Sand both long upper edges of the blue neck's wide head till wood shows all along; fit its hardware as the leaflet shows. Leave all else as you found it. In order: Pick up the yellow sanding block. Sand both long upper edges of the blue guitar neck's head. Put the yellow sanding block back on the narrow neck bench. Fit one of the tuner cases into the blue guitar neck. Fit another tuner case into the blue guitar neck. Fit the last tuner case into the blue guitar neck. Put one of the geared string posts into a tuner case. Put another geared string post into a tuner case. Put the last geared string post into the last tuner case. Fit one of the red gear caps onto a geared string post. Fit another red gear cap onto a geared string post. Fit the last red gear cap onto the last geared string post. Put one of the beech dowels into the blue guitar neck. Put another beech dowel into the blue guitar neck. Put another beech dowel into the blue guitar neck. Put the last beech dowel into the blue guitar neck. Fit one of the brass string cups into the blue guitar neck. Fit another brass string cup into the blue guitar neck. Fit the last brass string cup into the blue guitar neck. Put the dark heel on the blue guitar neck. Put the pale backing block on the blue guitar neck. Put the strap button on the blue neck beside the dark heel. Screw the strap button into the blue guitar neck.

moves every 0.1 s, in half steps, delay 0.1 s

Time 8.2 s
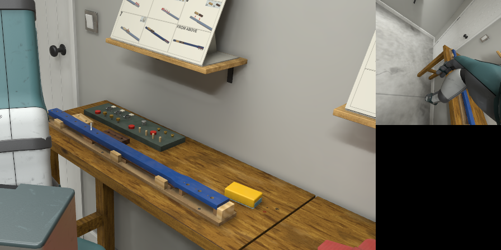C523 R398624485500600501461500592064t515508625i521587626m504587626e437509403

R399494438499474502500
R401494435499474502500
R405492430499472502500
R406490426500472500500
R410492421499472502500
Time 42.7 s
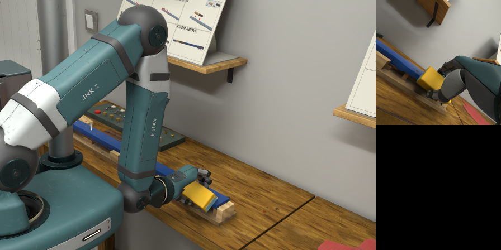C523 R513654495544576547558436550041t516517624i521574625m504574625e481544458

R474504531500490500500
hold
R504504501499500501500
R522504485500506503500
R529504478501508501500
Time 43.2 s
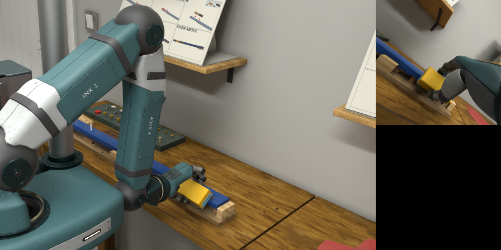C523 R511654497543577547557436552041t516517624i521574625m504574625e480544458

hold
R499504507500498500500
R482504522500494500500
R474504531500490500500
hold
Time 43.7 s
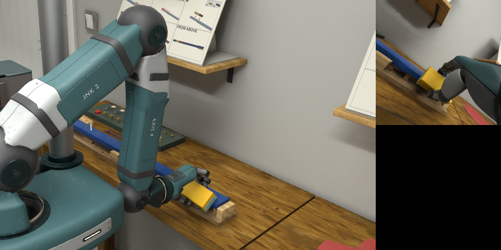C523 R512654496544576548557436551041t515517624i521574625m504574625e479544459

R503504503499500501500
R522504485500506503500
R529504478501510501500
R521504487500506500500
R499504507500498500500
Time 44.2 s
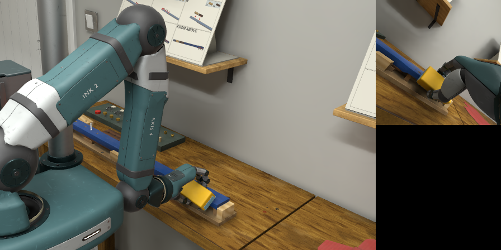C523 R514654494545577546558436550041t517517624i521574625m504574625e481544457

R482504525500492500500t501535490i499479495
R474504531500490500500
hold
R503504503500500500500
R521504487501506501500
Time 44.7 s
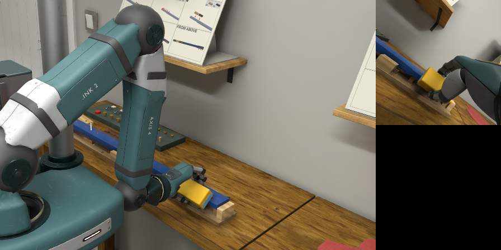C523 R510654498543576548556436552041t514517624i520574625m504574625e479544459

R529504478501510501500
R521504487499506501500
R500504506499498501500
R484504523500494500500
R474504531500490500500
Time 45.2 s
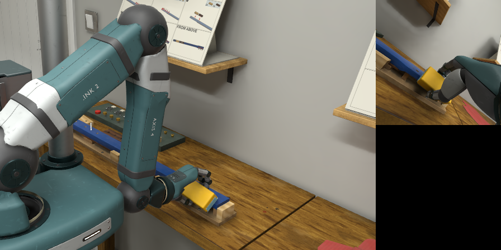C523 R513654495544577547558436551042t514517624i520574625m504574625e480544458

hold
R503504503500500500500
R521504484501506501500
R529504478501510501500
hold
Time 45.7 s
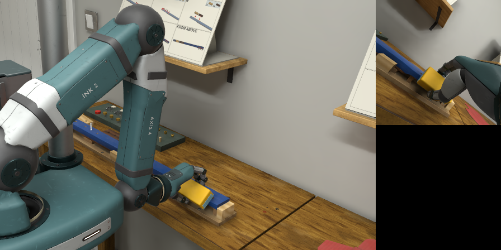C523 R513654495544577547558436550042t515517624i520574625m504574625e481544458

R499504507500498500500
R484504523500492500500
R474504531500490500500
hold
R504504501499500501500
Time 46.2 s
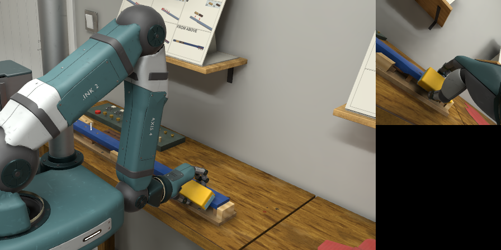C523 R510654498543576548556436552042t513517624i520574625m504574625e479544460

R522504485499506501500
R529504478500508500500
hold
R499506507501498501500
R484506523501494501500
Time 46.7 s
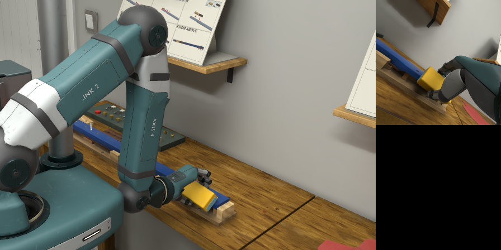C523 R514654495545576546558436550042t515517624i520574625m504574625e481544458

R474504531500490500500
hold
R503504503499500501500
R522504485500506503500
R530504476501510501500
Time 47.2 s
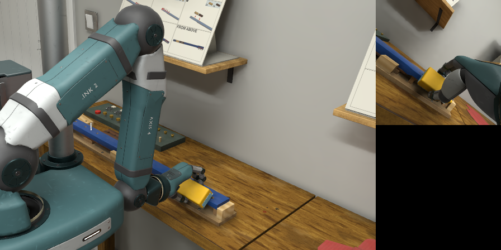C523 R512654497543577547557436552042t515517624i520574625m504574625e480544459

R521504487500506500500
R499506507500498500500
R484504523500494500500
R476504532500490500500
R484504523
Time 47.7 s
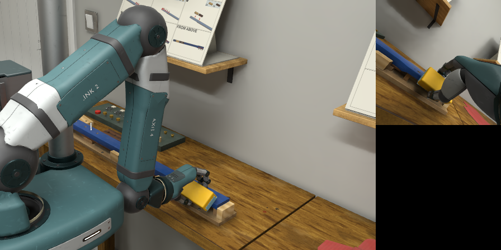C523 R512654496543576548557436551042t513517624i520573625m504574625e479544459

R503504503500500500500
R521504484501506501500t506535490m500487496
R530504476500510503500
R526504481
R515504492500504500500
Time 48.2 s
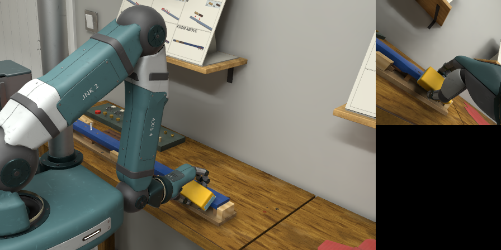C523 R514654494544577546559436550041t516517624i520574625m504574625e481543457

R507504498
hold
hold
R499504507500498500500
R489504517500494500500t501536489i500479494
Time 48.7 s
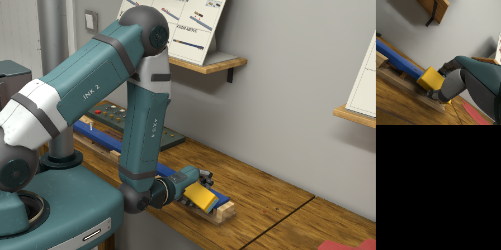C523 R515654494545576546559436549042t517517624i520574625m504573625e481544457

R478504526499492501500
R473504532499490501500
R482504522500494500500
R504504501500500500500
R522504485500506500500
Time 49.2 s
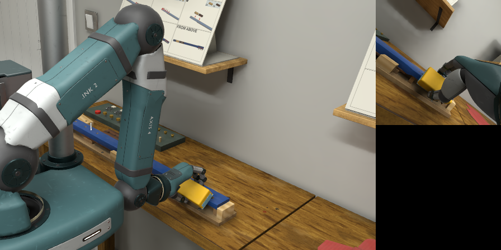C523 R510654498543577548556436552041t514517624i520573625m503574625e479544459

R530504476500510500500
R522504485501506501500
R500504506501498501500
R484504523500494500500t502535490
R476504532500490500500
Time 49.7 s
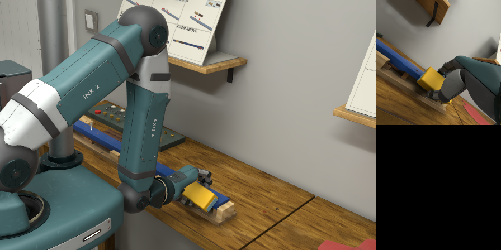C523 R513654495544576547558436550041t514517624i520573625m503574625e480544458

hold
R504504501500500500500
R521504484499506501500
R530504476499508501500
R521504487
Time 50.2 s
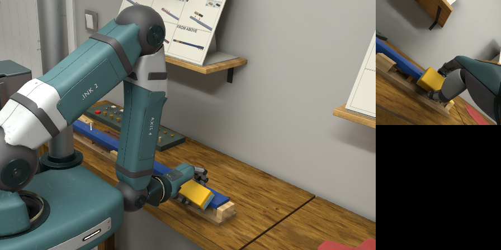C523 R513654496544577547558436551041t515517624i520573625m504574625e481543458

R499504507500498500500
R482504525500494500500
R474504531500490500500
hold
R504504501501502501500
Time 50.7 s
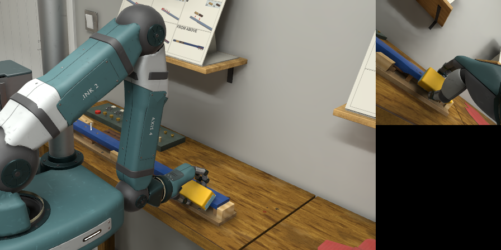C523 R510654498543577548556436553041t513517624i520573625m503574625e479544459

R522504485501506501500
R530504476500508500500
R521504487
R499504507500498500500
R482504525500494500500
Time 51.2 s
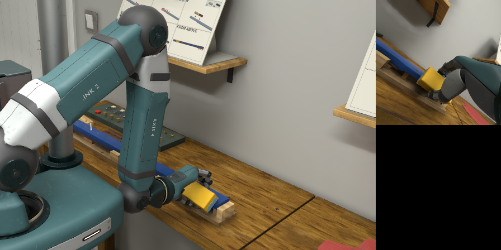C523 R514654494545577546558436550042t515516624i520573625m504574625e481544458

R474504531500490500500
hold
R504504501500502500500
R522504485501506501500t506535490
R530504476500510503500
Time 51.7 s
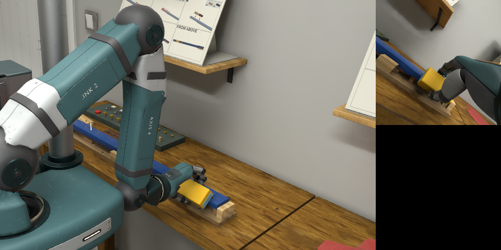C523 R512654496544576547557436551042t515516624i520573625m504574625e480544459

R521504487499506501500
R500504506500498500500
R484504523500494500500
R474504531500490500500
R482504522500494500500
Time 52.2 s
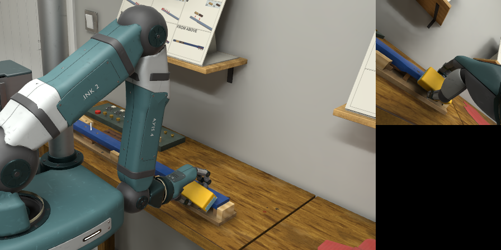C523 R511654497543577548557436552041t514516624i520573625m503573625e479544459

R504504501500500500500
R522504485500506500500
R530504476500510500500
hold
R499504507501498501500t501536490
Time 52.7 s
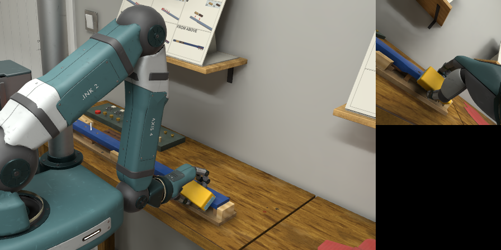C523 R514654494545576546558436550041t517516624i520573625m504573625e481544457

R482504525500494500500
R474504531499490501500
hold
R504504501500502500500
R522504485500506500500
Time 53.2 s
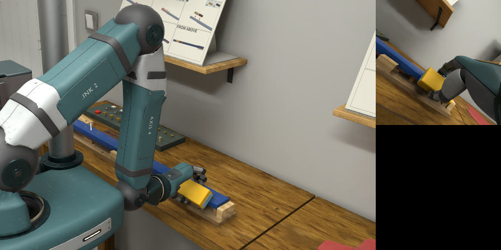C523 R510654498543577548556436552042t513516624i520573625m503574625e479544459

R530504476500510500500
hold
R500504506500498500500
R482504525500494500500
R476504532500490500500
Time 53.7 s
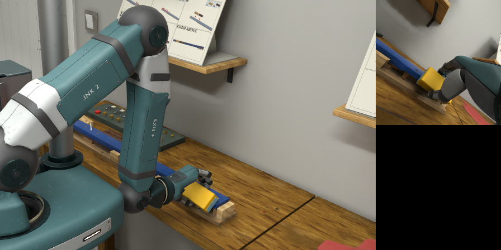C523 R513654495544577547558436551042t514516624i520573625m503574625e480544458

hold
R504504501500502500500
R521504484501506501500
R529504478500510503500
R521504487499506501500
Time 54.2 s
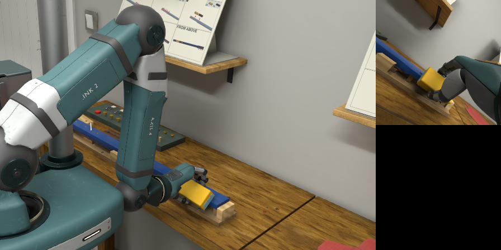C523 R513654496544576547558436551042t515516624i520573625m504573625e481544458

R499504507500498500500
R484504523500492500500
R474504531500490500500
R482504522500494500500
R504504501500500500500t506536490
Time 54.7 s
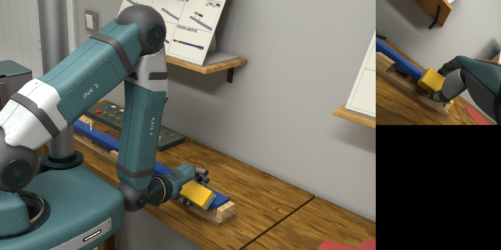C523 R510654498543577548556436552042t513516624i520573625m503574625e479544459

R524504484500506500500
R530504476500510500500
hold
R499504507500498500500
R482504525500494500500
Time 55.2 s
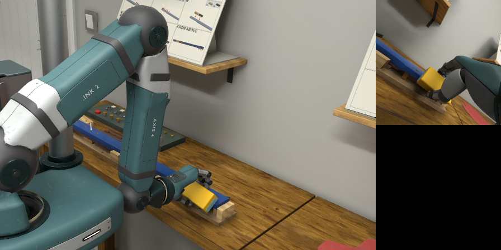C523 R514654494545576546558436550042t516516624i520573625m504573625e481544458

R474504531500490500500
hold
R506504500499502501500
R524502484500506503500
R530504476501510501500
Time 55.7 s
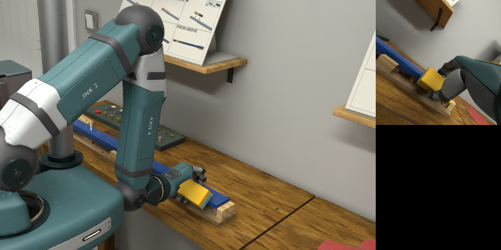C523 R511654497543577547557436552042t516516624i520573625m504573625e480544458

hold
R499504507500498500500
R482504525500492500500
R476504532500490500500
R484504520
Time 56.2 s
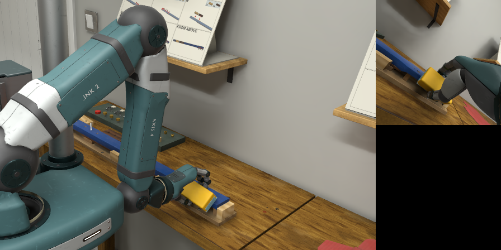C523 R512654496543576548557436551041t514516624i520573625m503573625e479544459

R504504501499500501500
R522504485499506501500
R530504476500510500500
R528504479
R515504490500504500500
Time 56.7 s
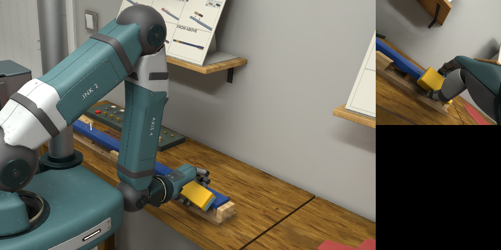C523 R514654494545577546558436550042t516516624i520573625m504573625e481544457

Rt501536489i500480495m501489497
hold
hold
R503494497
R503486491501502501500
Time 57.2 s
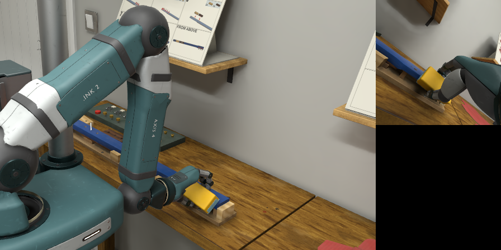C523 R515654493545577546559436549042t516516624i521573625m505574625e481543456

R511486483504506504500
R516494480506508505500
R518506487504506504500
R513512498
R504510501
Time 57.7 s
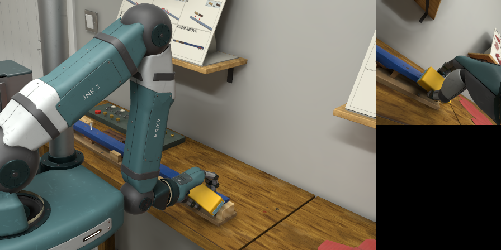C523 R518654490545577546563436544042t515517624i521573625m505574625e483543454

R500504500500500500500
hold
hold
R507502496500502500500
R518502487500506500500
R526502478500508500500
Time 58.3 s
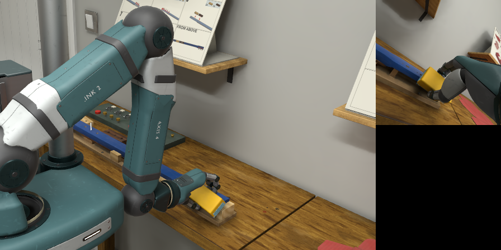C523 R520654489546577545564436543042t515517624i521573625m505574625e484544454

R529502475500510500500
hold
R500502506500500500500
R484502520500494500500
R477504528500492500500t505535490m500487496
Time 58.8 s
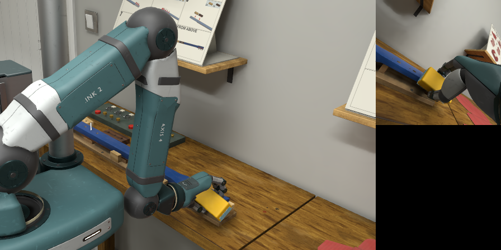C523 R521654487546577545565436542042t513517624i521573625m504574625e485544453

hold
R504504501500500500500
R522504485500506500500
R529504478500508500500
hold
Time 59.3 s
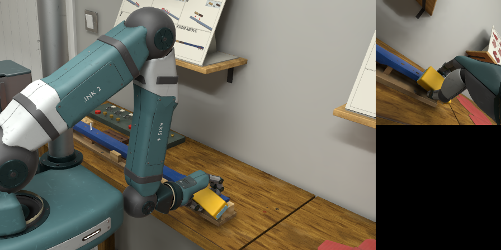C523 R522654487547576544565436541042t517516624i521573625m505574625e485544452

R502504504499500501500
R485504522499494501500
R477504528500492500500
hold
R504504501500502500500
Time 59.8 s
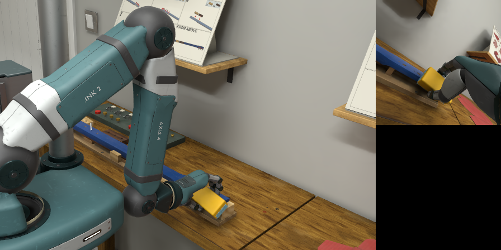C523 R519654489546577545564436543042t514517624i521573625m504574625e484544454

R522504485500506500500
R529504478500508500500
hold
R502504504500500500500
R486504520500494500500
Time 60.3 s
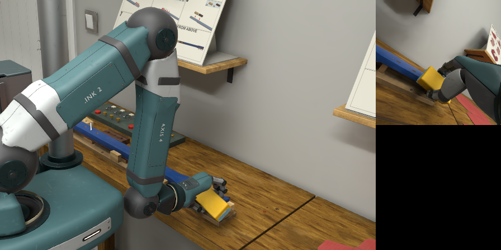C523 R522654486547576544565436541042t516516624i521573625m504574625e485544452

R477504528500492500500
hold
R504504501500500500500
R522504485500506500500
R530504476500508500500
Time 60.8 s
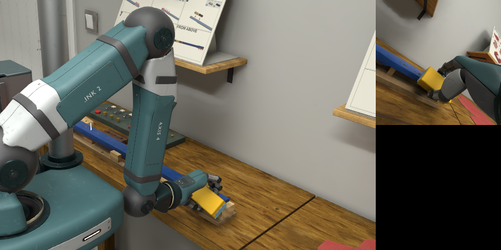C523 R521654488546576545564436542042t516516624i521573625m504574625e485544453

R519504485
R502504504499498501500
R485504522499494501500
R477504528500492500500
hold
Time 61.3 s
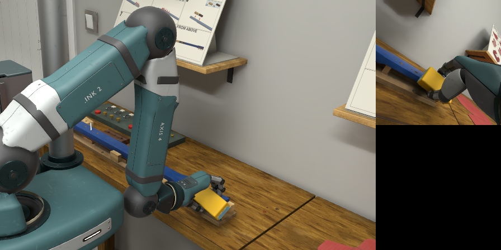C523 R520654489546577545564436543042t514517624i521573625m504574625e484544453

R504504501500500500500
R522504485500506500500
R529504478500508500500
hold
R502504504500500500500
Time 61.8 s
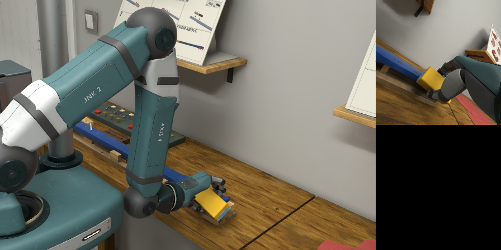C523 R523654486547577544565436541042t517516624i521573625m505573625e486544452

R486504520500494500500
R477504528500492500500
hold
R504504501500500500500
R522504485499506501500
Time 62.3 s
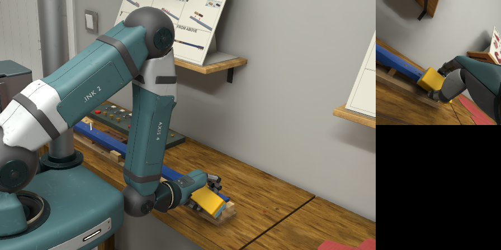C523 R520654488546576545564436543042t516516624i521573625m504574625e484544454

R529504478499508501500
hold
R502504504500500500500
R486504520500494500500
R477504528500492500500
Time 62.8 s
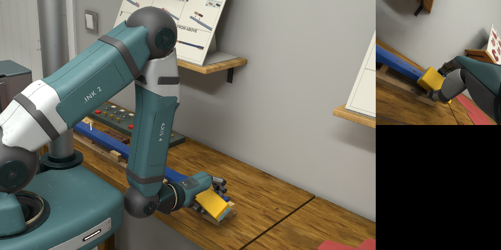C523 R521654488546577545565437542042t514517624i521573625m504574625e485543453

hold
R504504501500500500500
R522504485500506500500
R530504476500508500500
R519504485
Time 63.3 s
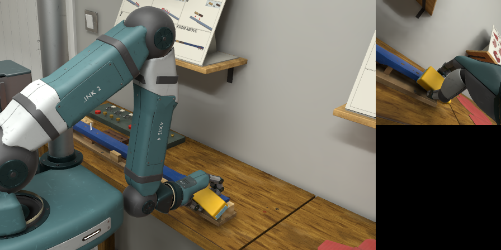C523 R523654486547577544566437541042t517516624i521573625m504573625e485544452

R500504506500498500500
R485504522500494500500t501536490
R477504528500492500500
R485504519
R504504501500500500500
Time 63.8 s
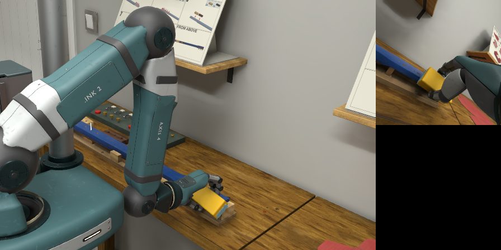C523 R519654489546577545564436543042t513517624i521573625m504574625e484544454

R522504485500506500500
R529504478500508500500
hold
R502504504500500500500
R485504519500494500500
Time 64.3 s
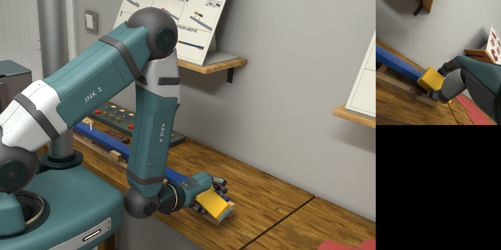C523 R522654486547576544565436541042t515517624i521573625m504574625e485544452

R477504528500492500500
hold
R504504501500500500500
R522504485500506500500
R530504476499508501500
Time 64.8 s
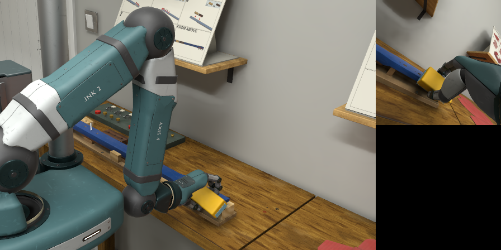C523 R521654487547576544565436542042t515516624i521573625m505574625e485544453

R521504487
R500504506500498500500
R484504520500494500500
R477504528500492500500
R487504520t506535490
